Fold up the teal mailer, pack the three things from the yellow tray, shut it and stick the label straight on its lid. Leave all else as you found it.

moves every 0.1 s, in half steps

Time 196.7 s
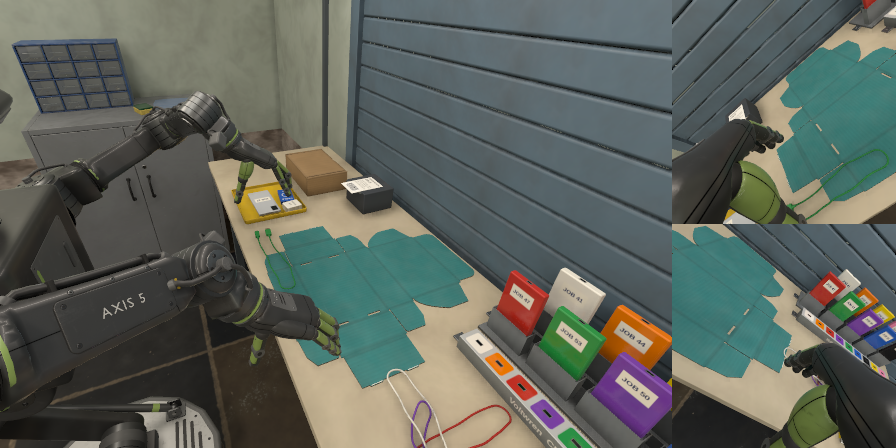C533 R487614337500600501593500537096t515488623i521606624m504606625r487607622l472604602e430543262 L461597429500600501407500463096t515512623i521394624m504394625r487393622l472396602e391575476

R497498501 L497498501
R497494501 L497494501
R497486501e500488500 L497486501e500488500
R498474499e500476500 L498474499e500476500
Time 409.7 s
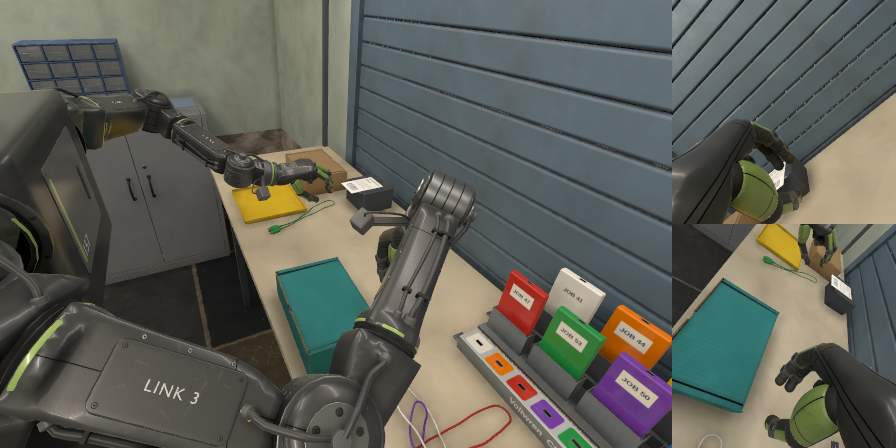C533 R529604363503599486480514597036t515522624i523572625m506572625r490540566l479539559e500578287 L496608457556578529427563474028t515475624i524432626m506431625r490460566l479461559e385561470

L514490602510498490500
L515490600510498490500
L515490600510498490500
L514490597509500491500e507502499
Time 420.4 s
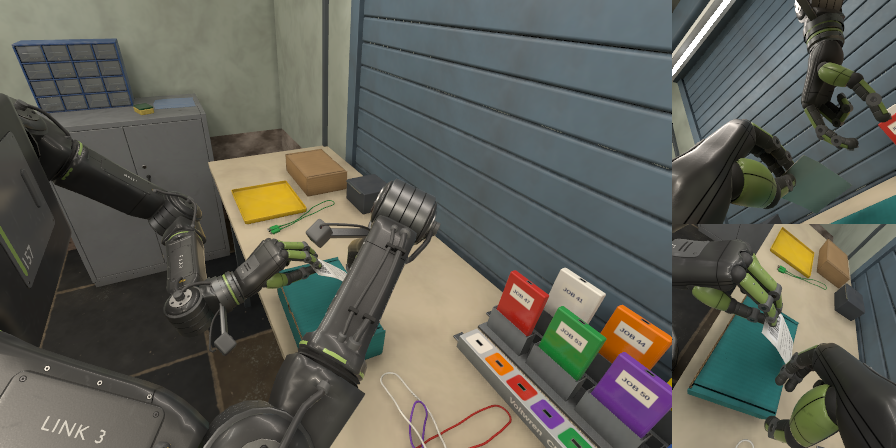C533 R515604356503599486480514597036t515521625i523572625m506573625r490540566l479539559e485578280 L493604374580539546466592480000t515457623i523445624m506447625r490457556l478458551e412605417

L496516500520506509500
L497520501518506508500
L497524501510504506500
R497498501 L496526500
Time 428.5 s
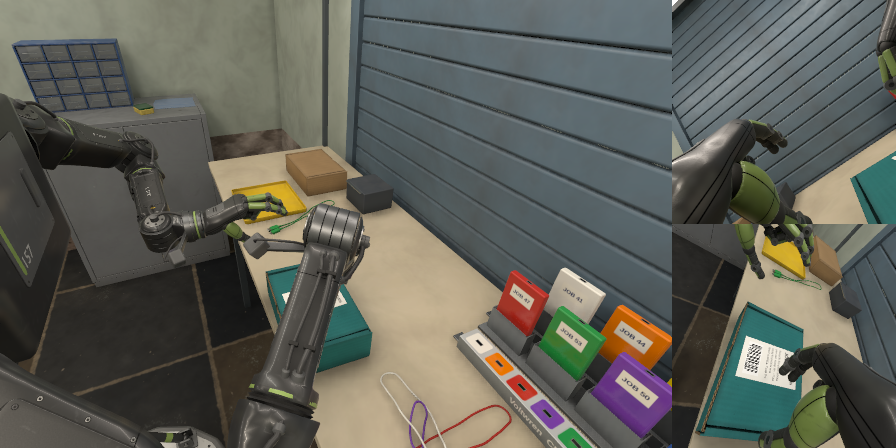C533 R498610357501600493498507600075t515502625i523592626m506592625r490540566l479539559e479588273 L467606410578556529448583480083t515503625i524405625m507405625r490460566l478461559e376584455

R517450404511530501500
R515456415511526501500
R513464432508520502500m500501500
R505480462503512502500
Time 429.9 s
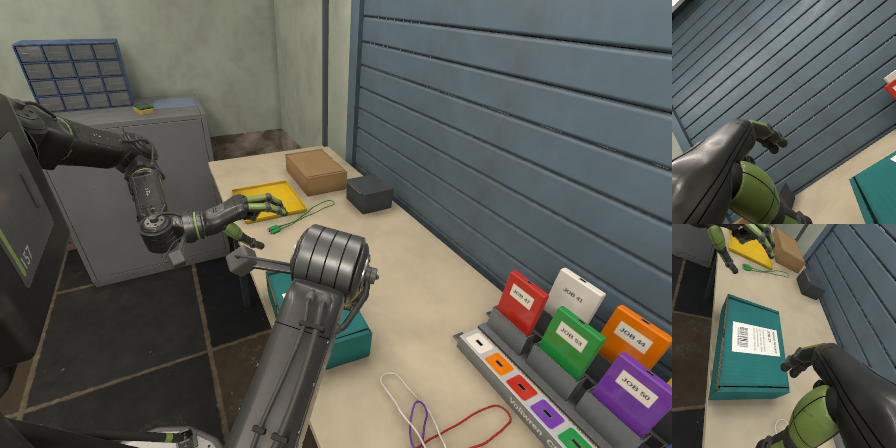C533 R502601340500600500516500599083t515498625i523595625m506596625r490540566l479539559e474585253 L468606410578556529448583480083t515503625i524405625m507405625r490460566l478461559e376584455

L506502526493496508500t500509498i500492500m500489500
L513508555486494517500
L519510577480492523500i500493499
L524512593476490526500
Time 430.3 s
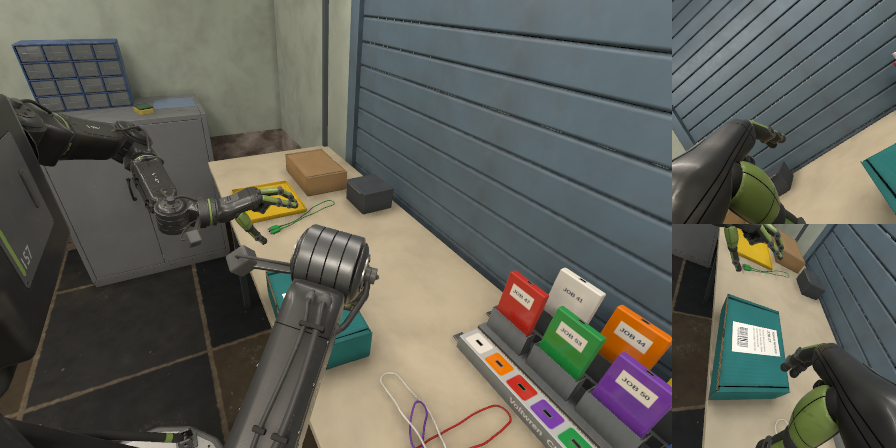C533 R502601340500600500516500599083t515498625i523595625m506596625r490540566l479539559e474585253 L471609423568569526438572469096t515511623i524396625m507394625r490460566l478461559e373579458

L525512599475488529500e483442523
L525514599475488529500t500501500e489444519
L525514599475488529500
L525514599475488529500
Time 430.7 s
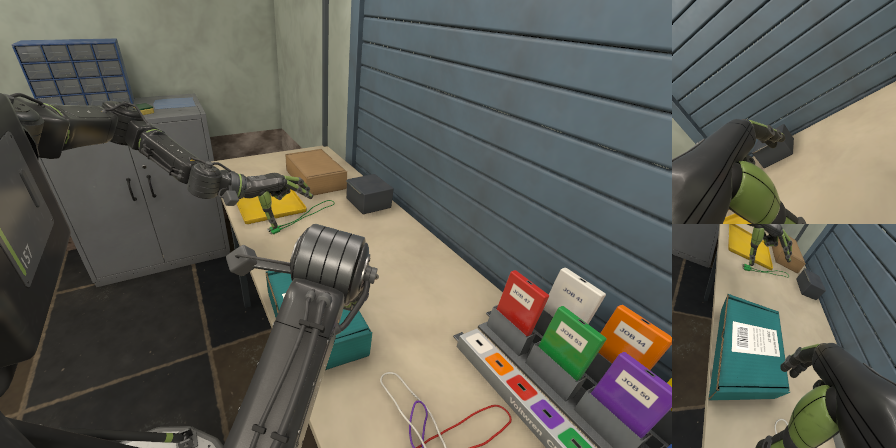C533 R502601340500600500516500599083t515498625i523595625m506596625r490540566l479539559e474585253 L477614445548586515428549451096t515512623i524394624m507394625r490460566l478461559e370567463

L523514598475488529500
L523514598475488529500
L525514599475488529500
L526516597475488529500
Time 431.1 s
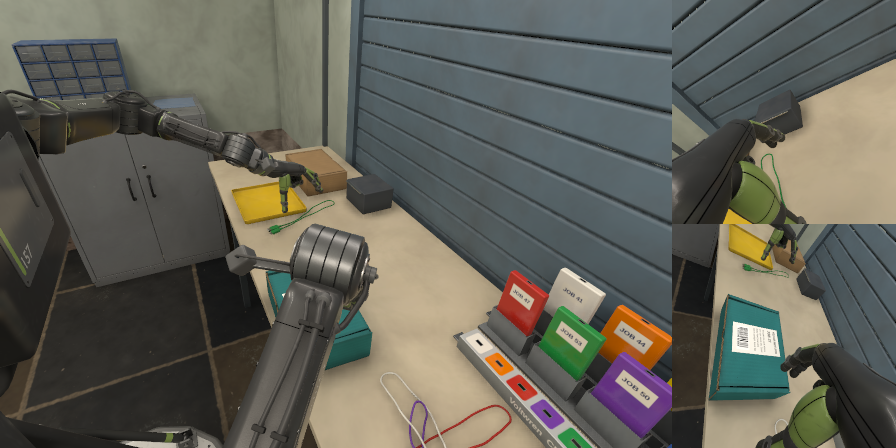C533 R502601340500600500516500599083t515498625i523595625m506596625r490540566l479539559e474585253 L482618466526596501424521438096t515512623i524394624m507394625r490460566l478461559e374561464

L526518597475488528500
L526518597475488528500
L522520588479490525500
L518524574484492521500
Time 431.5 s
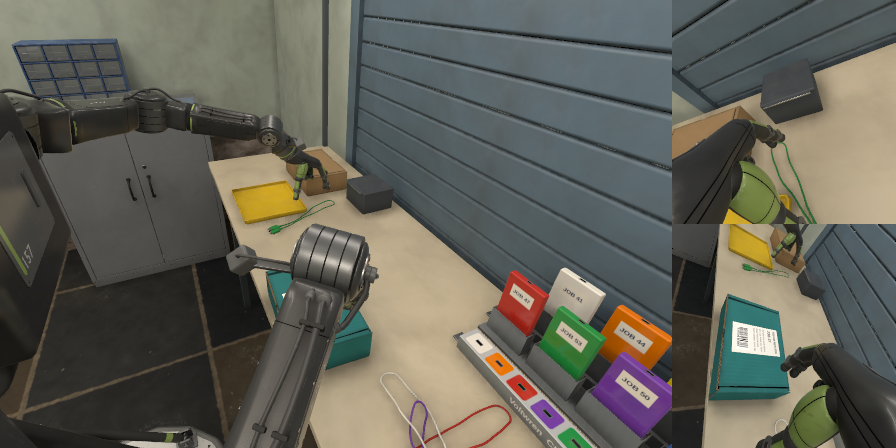C533 R502601340500600500516500599083t515498625i523595625m506596625r490540566l479539559e474585253 L487623485507599485428495431096t515512623i524394624m507394625r490460566l478461559e389559461

L510536551490494513500e569514474
L505550528e547524478
L501554514e533528482
L500548509
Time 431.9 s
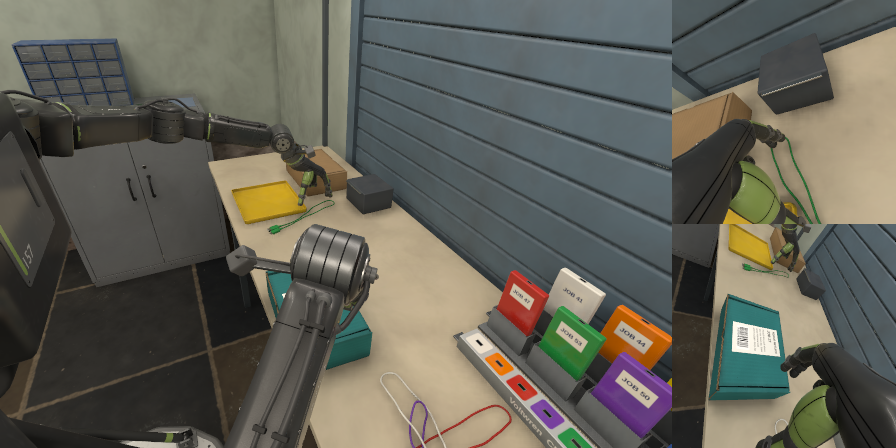C533 R502601340500600500516500599083t515498625i523595625m506596625r490540566l479539559e474585253 L489634491504598481429490430096t515512623i524394624m507394625r490460566l478461559e399564456

L499534506
L499524502500500500500
L498516499
L498510499
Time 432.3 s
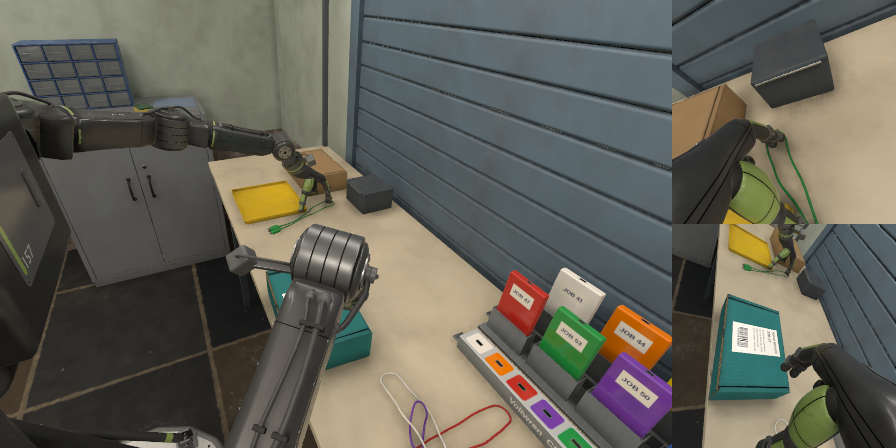C533 R502601340500600500516500599083t515498625i523595625m506596625r490540566l479539559e474584253 L489639492504598481429489430096t515512623i524394624m507394625r490460566l478461559e402567454

L497504496
L497500496
hold
Lm499500500
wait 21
Lm500501501
hold
hold
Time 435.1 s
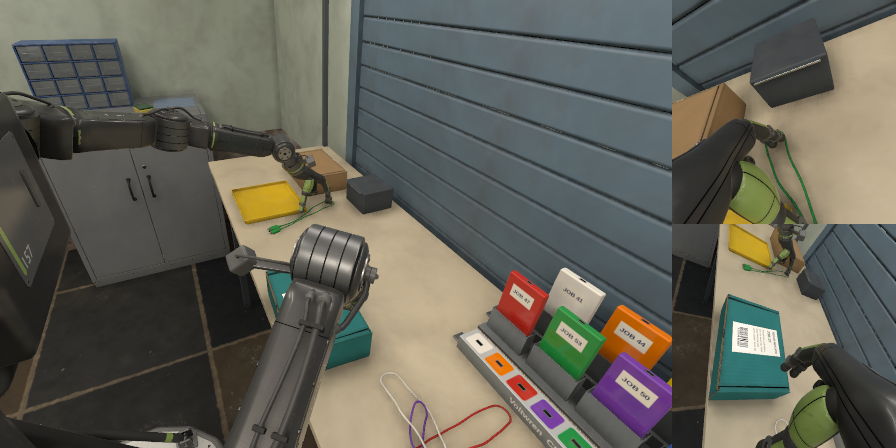C533 R502601340500600500516500599083t515498625i523595625m506596625r490540566l479539559e474585253 L489640492504598482429490430096t515512623i524394624m506394626r490460566l478461559e402568454

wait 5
Lm500500499
hold
hold
hold
L505498491
L511500485500502500500
L514500478500504500500m500500501
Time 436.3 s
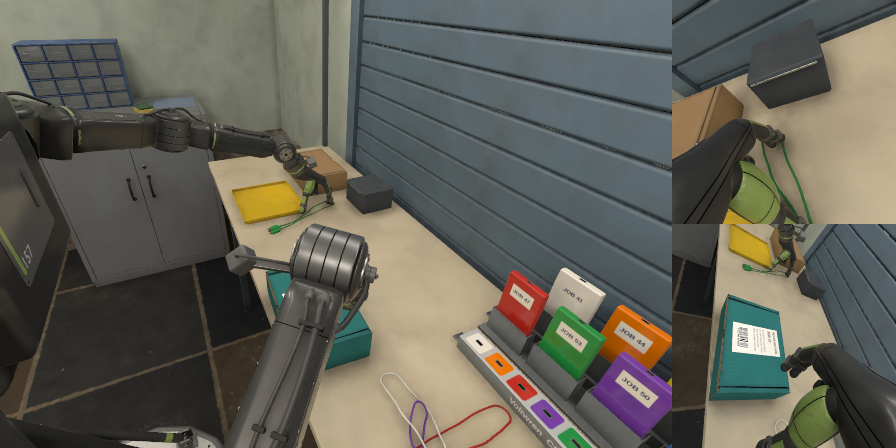C533 R502601340500600500516500599083t515498625i523595625m506596625r490540566l479539559e474585253 L491640491504598482429490431096t515512623i524394624m506394625r490460566l478461559e403568453

L516500475500504500500
L517500473499504502500
L519500470499504502500
L521500462499506502500m501502501
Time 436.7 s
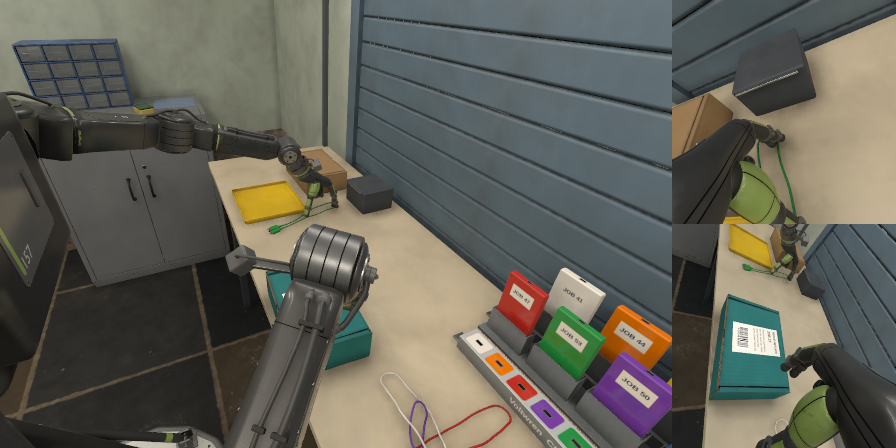C533 R502601340500600500516500599083t515498625i523595625m506596625r490540566l479539559e474585253 L495640486503598482427490432096t515512623i524394624m506393625r490460566l478461559e406568452

L524500454499508502500
L525500447498508499500
L523502442498508499500
L519502442499508502500
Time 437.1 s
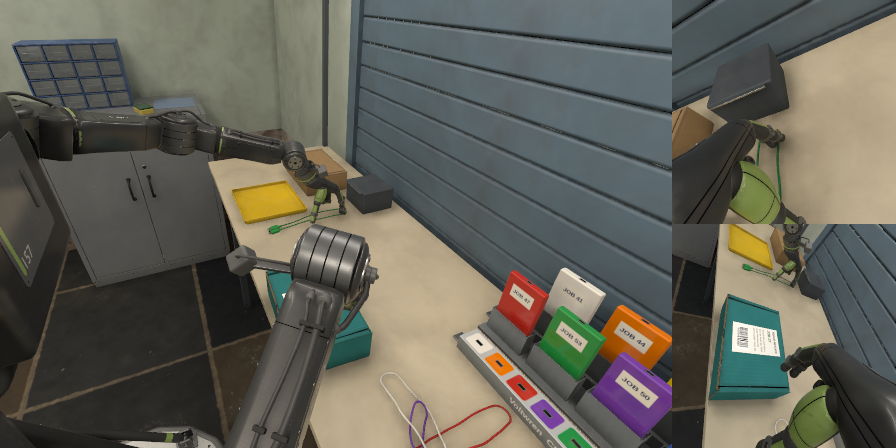C533 R502601340500600500516500599083t515498625i523595625m506596625r490540566l479539559e474585253 L500640476503598482423491436096t515512623i524394624m506393626r490460566l478461559e408568450

L518500439499508502500e516494493
L514500437497510501500m500502500
L510500437497510501500
L505500438499508502500
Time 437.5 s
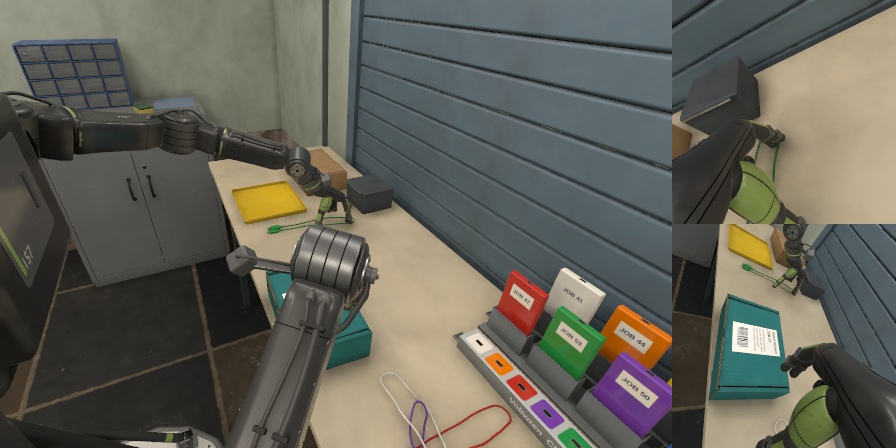C533 R502601340500600500516500599083t515498625i523595625m506596625r490540566l479539559e474585253 L504640463501598482420490441096t515512623i524394624m506394625r490460566l478461559e409567450

L501500436499508502500
L499500436497508501500
L496500438497508501500
L490500440499508502500e502496501
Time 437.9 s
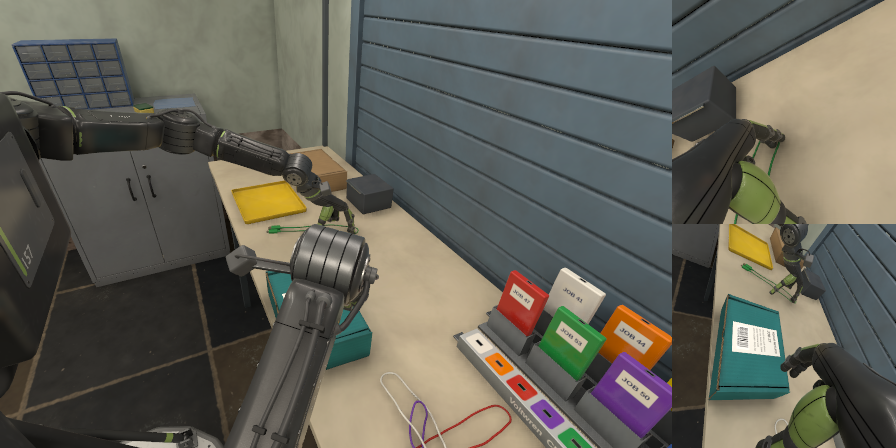C533 R502601340500600500516500599083t515498625i523595625m506596625r490540566l479539559e474585253 L504640450500598482417490446096t515512623i524394624m506394625r490460566l478461559e409567450

L486500439499510502500e496496503
L481500439499510502500e494500503
L480500441497508501500e494500503
L478500442497508501500e494500503
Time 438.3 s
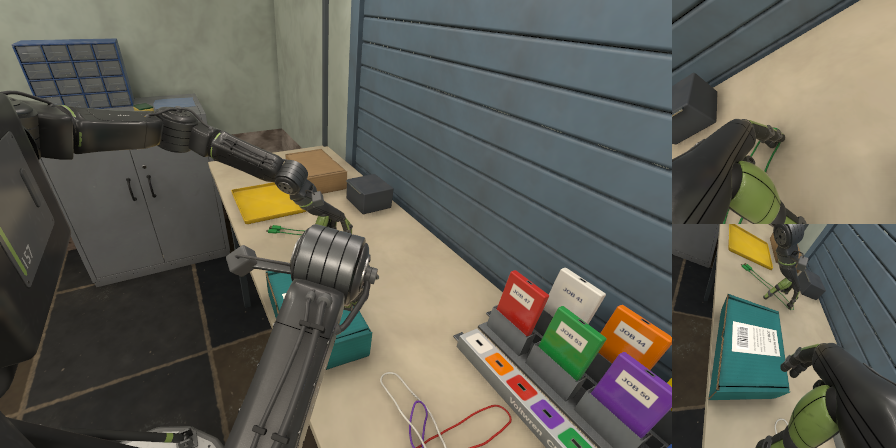C533 R502601340500600500516500599083t515498625i523595625m506596625r490540566l479539559e474585253 L501640438499598482413490451096t515512623i524394624m506394625r490460566l478461559e407566451

L474500444499508502500m501502501e491502504
L468500446499508502500e490502506
L465500448499508502500e490502506
L461500451499508502500e487502507
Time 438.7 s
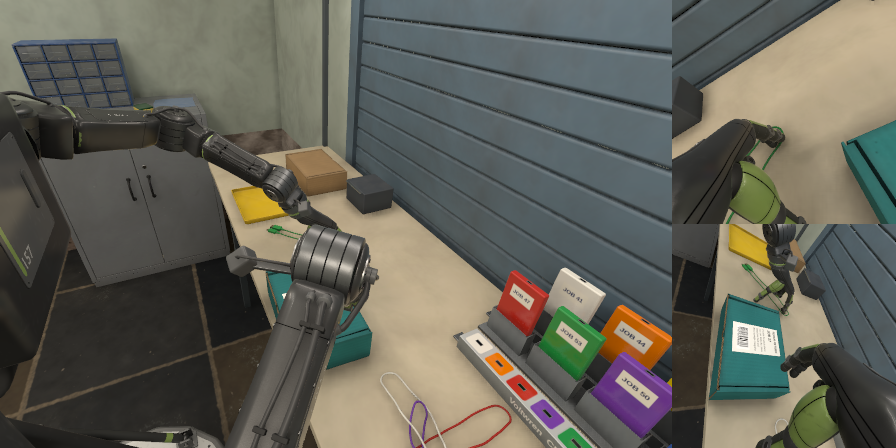C533 R502601340500600500516500599083t515498625i523595625m506596625r490540566l479539559e474585253 L495639426498598482411490456096t515512623i524394624m507394625r490460566l478461559e405567453

L460500453499508502500e487502507
L459500454499508502500m499501500e487502507
L458500456497508501500e484502507
L453500460499508502500
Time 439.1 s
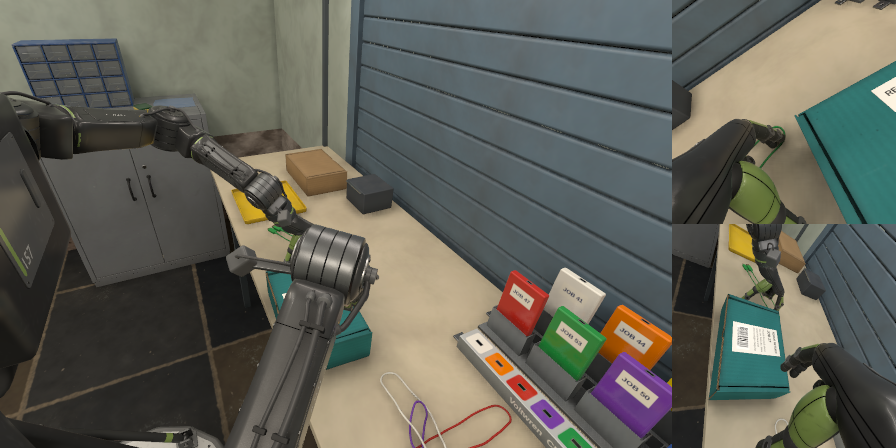C533 R502601340500600500516500599083t515498625i523595625m506596625r490540566l479539559e474585253 L487639416497598482408490461096t515512623i524394624m506394625r490460566l478461559e401567455

L451500464499508502500
L449500465499508502500
L447500468499508502500
L446500470500508500500
